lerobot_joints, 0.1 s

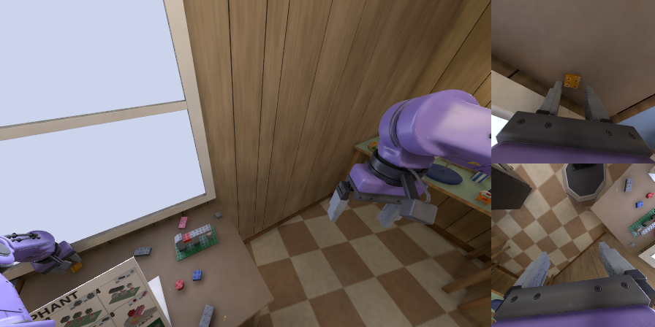R joints 153 54 60 118 -10 -118 96, 373 -201 489, 0 0 -100, 0 100 0, 94. L joints 103 69 -4 52 -3 -39 16, 315 769 46, 8 16 -98, -90 43 0, 43. Torso joints 824. Base. Camera 136 11 793, 78 10 -61, 13 -99 0
{"right_j1.pos": 152.9, "right_j2.pos": 53.6, "right_j3.pos": 59.9, "right_j4.pos": 117.7, "right_j5.pos": -9.6, "right_j6.pos": -117.9, "right_j7.pos": 96.0, "right_grip.pos": 100, "left_j1.pos": 102.9, "left_j2.pos": 68.6, "left_j3.pos": -3.9, "left_j4.pos": 51.8, "left_j5.pos": -3.1, "left_j6.pos": -38.9, "left_j7.pos": 15.6, "left_grip.pos": 45, "t1.pos": 824.0, "forward.pos": 0.0, "left.pos": 0.0, "turn_left.pos": 0.0}

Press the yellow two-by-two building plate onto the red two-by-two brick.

{"right_j1.pos": 152.9, "right_j2.pos": 53.6, "right_j3.pos": 59.9, "right_j4.pos": 117.7, "right_j5.pos": -9.5, "right_j6.pos": -117.9, "right_j7.pos": 96.0, "right_grip.pos": 100, "left_j1.pos": 102.8, "left_j2.pos": 68.5, "left_j3.pos": -3.9, "left_j4.pos": 52.0, "left_j5.pos": -3.2, "left_j6.pos": -38.6, "left_j7.pos": 15.5, "left_grip.pos": 45, "t1.pos": 824.0, "forward.pos": 0.0, "left.pos": 0.0, "turn_left.pos": 0.0}
